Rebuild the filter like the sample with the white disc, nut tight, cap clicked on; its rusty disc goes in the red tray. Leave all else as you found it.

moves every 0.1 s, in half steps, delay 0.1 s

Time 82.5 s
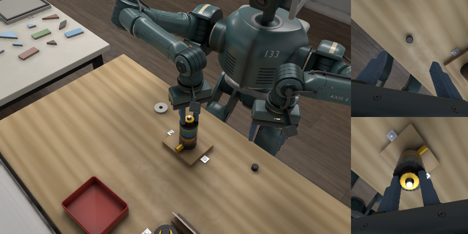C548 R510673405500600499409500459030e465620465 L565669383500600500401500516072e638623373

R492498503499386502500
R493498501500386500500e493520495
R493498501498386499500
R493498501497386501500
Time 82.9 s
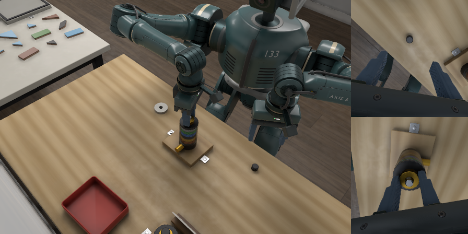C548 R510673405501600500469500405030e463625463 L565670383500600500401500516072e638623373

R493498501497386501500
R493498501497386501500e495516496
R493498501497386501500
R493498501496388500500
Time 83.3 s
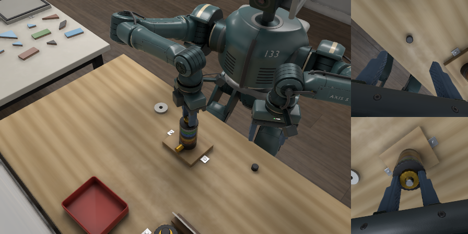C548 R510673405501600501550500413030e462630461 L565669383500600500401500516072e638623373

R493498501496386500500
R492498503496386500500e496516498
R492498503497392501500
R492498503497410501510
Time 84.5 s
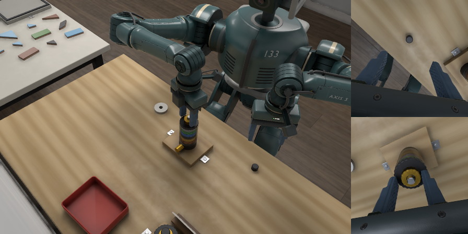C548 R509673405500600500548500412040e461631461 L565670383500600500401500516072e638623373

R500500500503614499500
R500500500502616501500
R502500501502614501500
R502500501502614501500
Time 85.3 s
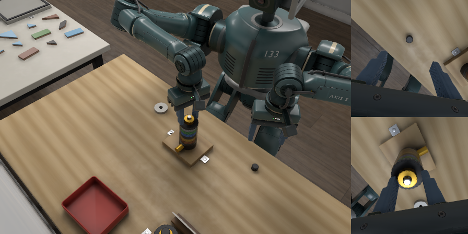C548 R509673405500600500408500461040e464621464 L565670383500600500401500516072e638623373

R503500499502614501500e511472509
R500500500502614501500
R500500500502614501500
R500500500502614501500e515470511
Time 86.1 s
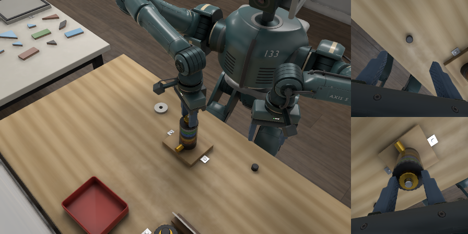C548 R510673405500600500470500595040e470610468 L565670383500600500401500516072e638623373

R500500500502608501500
R501500498502590501486
R500500500500520500500
R500500500498444499500
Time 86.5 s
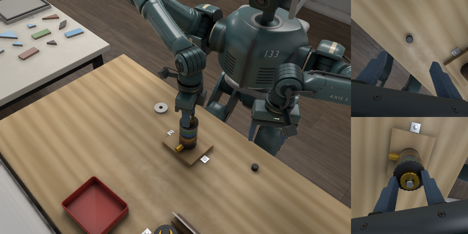C548 R509673405500600500537500593034e475603470 L565669383500600500401500516072e638623373

R498500499498400499500
R498500499498388499500
R497500501498386499493e479528493
R497500501498386499504
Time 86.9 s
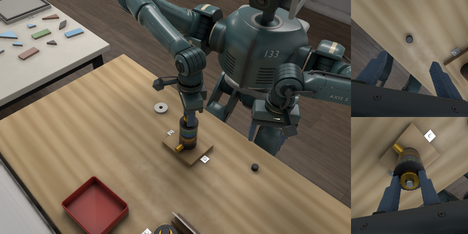C548 R510673405500600500468500595031e471609468 L565670383500600500401500516072e638623373

R497500501496386498500
R497500503496386498500
R497500503498386499500
R497500503498386499500e487524495
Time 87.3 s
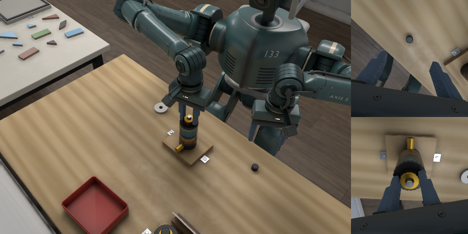C548 R510673405500600500408500540031e467615466 L565670383500600500401500516072e638623373

R496500505498386499500
R494498504497386501500
R494498504499386502500
R495498502498386499500e490522494
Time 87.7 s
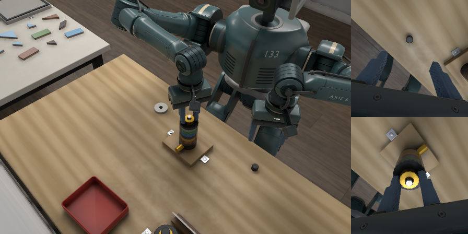C548 R510673405500600500409500459030e464620465 L565670383500600500401500516072e638623373

R496500500498386499500
R496498500497386501504
R495498502497386501500
R495498502497386501500e495520496
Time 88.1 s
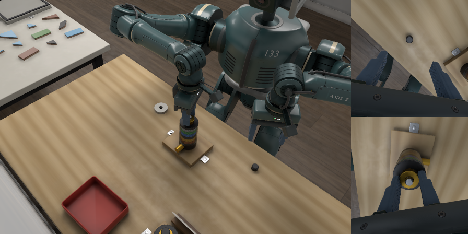C548 R510673405500600500469500405030e463626463 L565670383500600500401500516072e638623373

R495500502497386501500
R495500502497386501500
R495500502497386501500e495516496
R495500502497386501500
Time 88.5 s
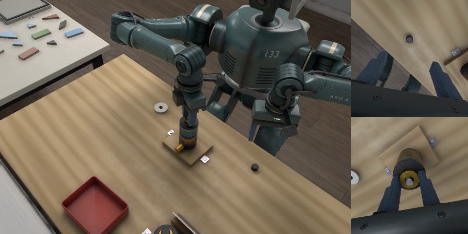C548 R510673405500600500550500413030e462631461 L565669383500600500401500516072e638623373

R495498502497386501500
R492498503497386501500
R492498503498390499500
R492498503498402499500e496514498
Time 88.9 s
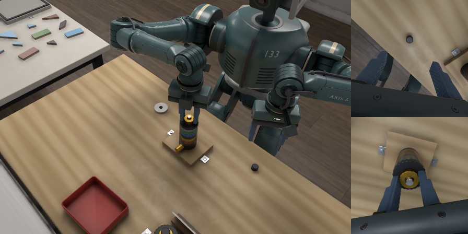C548 R510673405500600499598500478030e461635459 L565670383500600500401500516072e638623373

R492500503499440502500
hold
hold
R492500503501500503500
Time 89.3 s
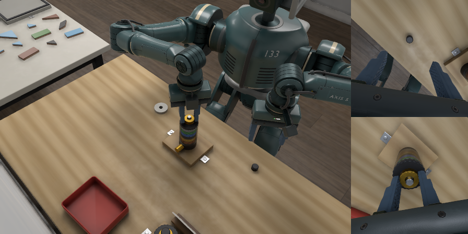C548 R511673405501600499599499515030e461637459 L565670383500600500401500516072e638623373

hold
hold
R499500502500500500500
hold
hold
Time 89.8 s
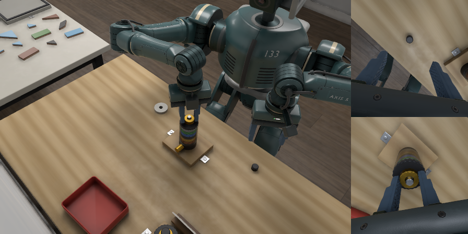C548 R511673405501600499599499515030e461637459 L565670383500600500401500516072e638623373

R497500501
R500500500500500500500
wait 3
R499500502502508501510
R495500502504544502509
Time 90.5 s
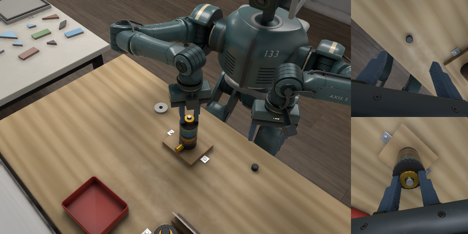C548 R511673405501600499599499516030e461637459 L565670383500600500401500516072e638623373

R492500503504582502500
R495498502502604501500
R500498500502610501500
R500500500502614501500e502476510
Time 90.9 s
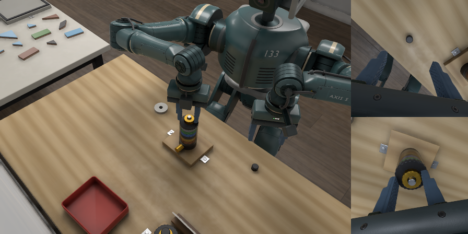C548 R510673405500600500594500466039e461635460 L565669383500600500401500516072e638623373

R500500500502614501500
R500500500502614501500
R500500500502614501500
R500500500502614501500e505476509
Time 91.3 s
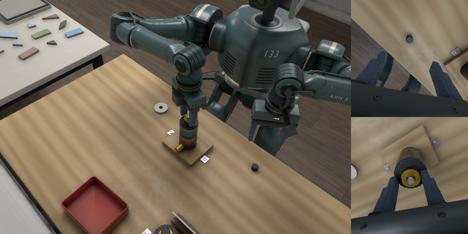C548 R510673405500600500539500408039e462630461 L565669383500600500401500516072e638623373

R502498501502614501500
R501500498500614500500
R500502500500614500500
R500500500503614499500e507474509
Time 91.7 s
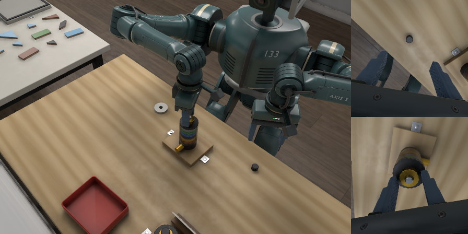C548 R510673405500600500458500409039e463626463 L565669383500600500401500516072e638623373

R502500501503614499500
R501500498502614501500
R500500500502614501500
R500500500502614501500e513470510
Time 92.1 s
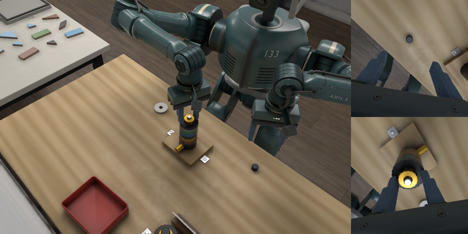C548 R510673405500600500405500470039e464621464 L565669383500600500401500516072e638623373

R502500501502614501500
R502500501502614501500
R500500500502614501500
R500500500502614501500
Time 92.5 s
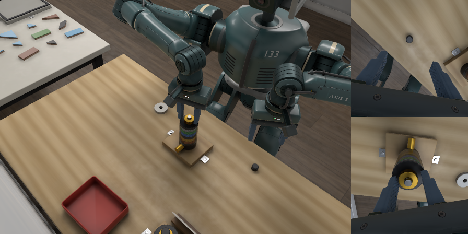C548 R510673405500600500414500551039e467615466 L565670383500600500401500516072e638623373

R500500500502614501500e520468510
R502500501502614501500
R500500500502614501500
R500500500502608501500
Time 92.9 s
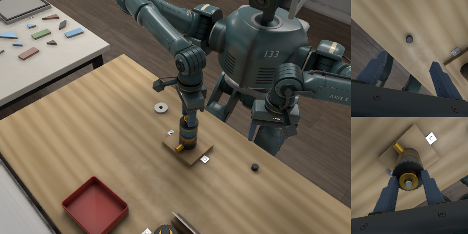C548 R510673405500600500480500598039e471609468 L565670383500600500401500516072e638623373

R501500498500590500487
R501500498500520500500
R500500500500444500500e488512497
R500500500499400497500
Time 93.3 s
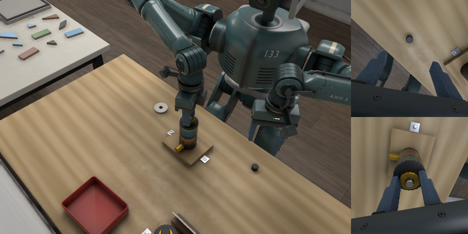C548 R510673405499600500533500594031e474605469 L565669383500600500401500516072e638623373

R499500502498388499500
R499498502498386499494
R499498502498386499500
R499498502498386499500e483526493
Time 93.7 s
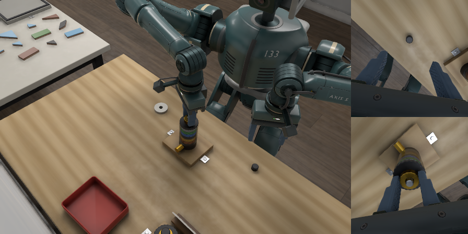C548 R510673405500600500458500591030e469611467 L565670383500600500401500516072e638623373

R499498502496386498500
R499498502496386498500
R499498502498386499500
R497498501498386499500e489524495
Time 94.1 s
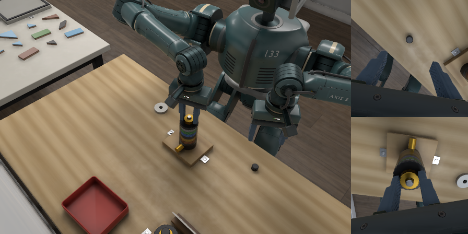C548 R510673405500600500405500530030e466617465 L565670383500600500401500516072e638623373

R497498501498386499500
R497498503498386499500
R497498503498386499500
R497498503498386499500e492520494
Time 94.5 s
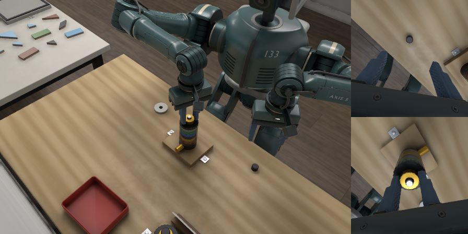C548 R510673405500600500414500450030e464622463 L565670383500600500401500516072e638623373

R497498501498386499500
R496498500497386501500
R496498500497386501500
R496498500497386501500e495518496
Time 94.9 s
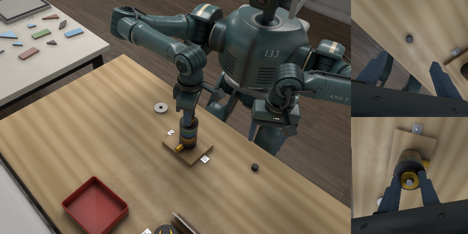C548 R511673405500600500479500402030e462627462 L565670383500600500401500516072e638623373

R496498500496386500500
R496498500496386500500
R496500500497386501500
R496500498497386501500e498516495
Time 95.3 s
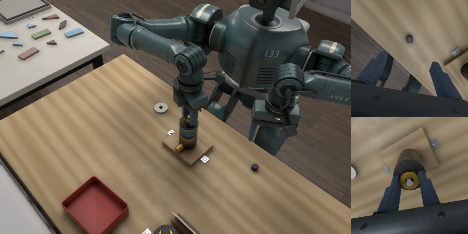C548 R511673405500600500558500419030e462632460 L565670383500600500401500516072e638623373

R496500498496386498500
R496500498496390498500
R496500498496408498510e498506499
R498500499497480501509e500478511
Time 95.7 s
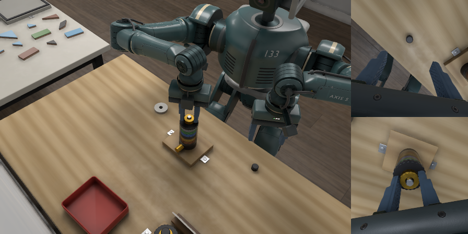C548 R511673405500600500599500487030e461636459 L565669383500600500401500516072e638623373

R500500500500556500500
R502498501502600501500e504470510
R500500500503612499500
R500500500502614501500
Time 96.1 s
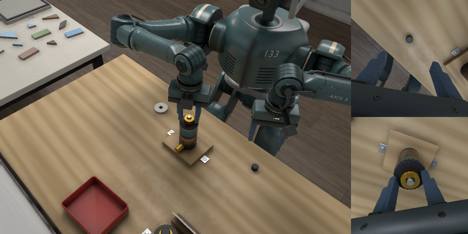C548 R510673405500600500594500467039e462631460 L565670383500600500401500516072e638623373

R500500500502614501500
R500498500502614501500e505476509
R500500500503614499500
R500500500503614499500
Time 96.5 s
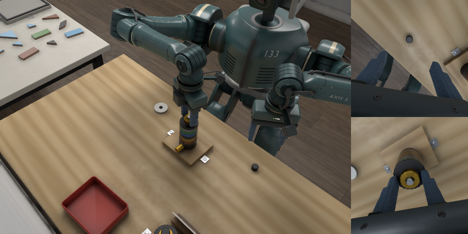C548 R510673405500600500539500408039e462627462 L565670383500600500401500516072e638623373

R500500500502614501500e510472508
R500500500502614501500
R500500500502614501500
R500500500502614501500
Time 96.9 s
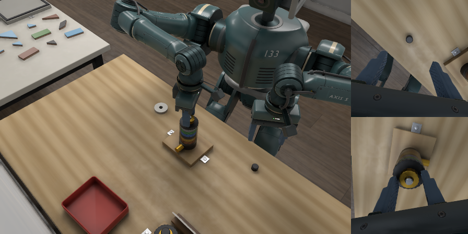C548 R510673405500600500458500409039e464622464 L565670383500600500401500516072e638623373

R500500500502614501500
R500498500502614501500
R500500500502614501500
R500500500502614501500
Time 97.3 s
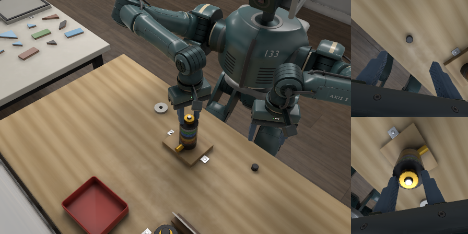C548 R510672405500600500404500470039e466617465 L565670383500600500401500516072e638623373

R500500500502614501500
R500500500502614501500
R500500500502614501500e520468510
R502500501502614501500
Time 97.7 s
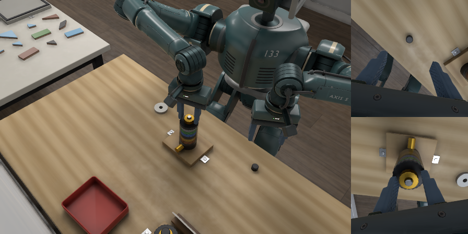C548 R510672405500600500414500551039e468612467 L565670383500600500401500516072e638623373

R502500501502614501500
R500500500502614501500
R500500500502612501500
R500500500502608501500e530466511
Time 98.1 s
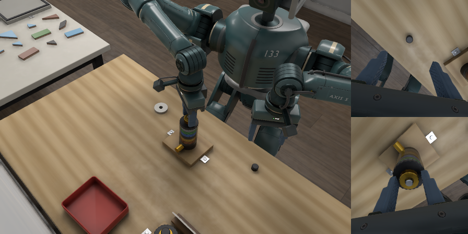C548 R510672405500600500480500598039e473606469 L565670383500600500401500516072e638623373

R500500500502596501487
R500500500500558500500
R500500500500518500500
hold
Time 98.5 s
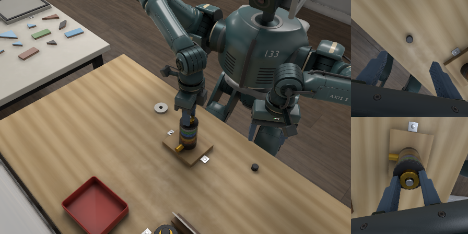C548 R510672405500600500543500590031e478600470 L565669383500600500401500516072e638623373

hold
R499500502500498500494
hold
hold
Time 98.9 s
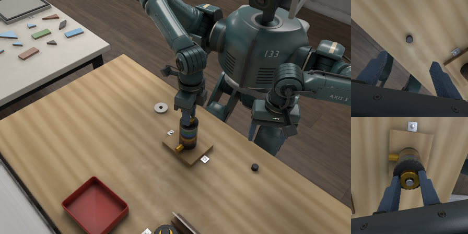C548 R510672405500600500543500590030e478600470 L565669383500600500401500516072e638623373

R500500500
hold
R500500500500478500500
R500500500500438500500
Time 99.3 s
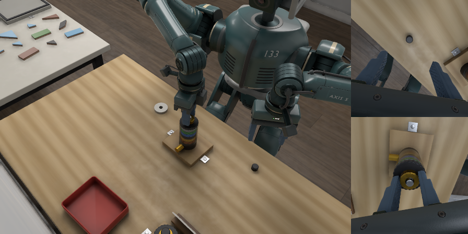C548 R510672405500600500541500591030e478600471 L565669383500600500401500516072e638623373

R500500500498408499500
R500500500498394499500
R500500500498388499500
R499500502498386499500e477528493
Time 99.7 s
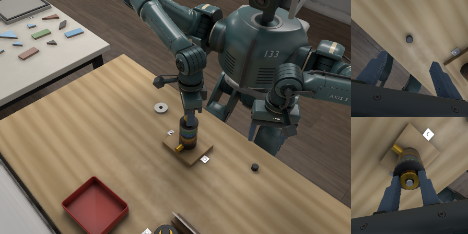C548 R510672405500600500475500597030e473605469 L565670383500600500401500516072e638623373

R499500502498386499500
R499498502498386499500
R499498502498386499500
R499498502498388499500e483526495
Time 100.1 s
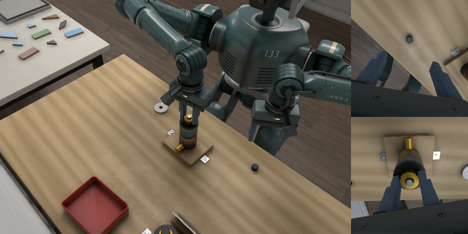C548 R510672405499600500412499547030e469612467 L565670383500600500401500516072e638623373

R499498502498388499500
R498498504499386497500
R497498503499386497500e486526496
R497498503498388499500
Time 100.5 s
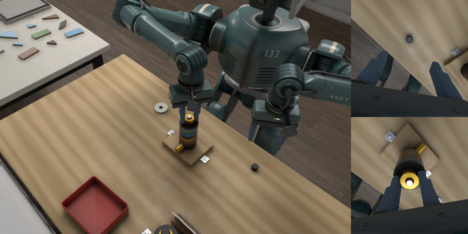C548 R510672405500600500406500467030e466618465 L565670383500600500401500516072e638623373

R497498503498388499500
R497498503498386499500
R496498500498386499500e492522494
R496498500497386501500
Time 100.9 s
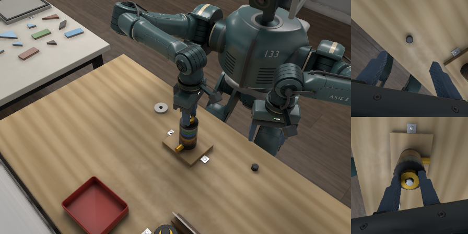C548 R511672405500600500461500408030e463624463 L565670383500600500401500516072e638623373

R496498500497388501500
R496500500497388501500
R496500500497388501500e495516496
R496500500496386500500
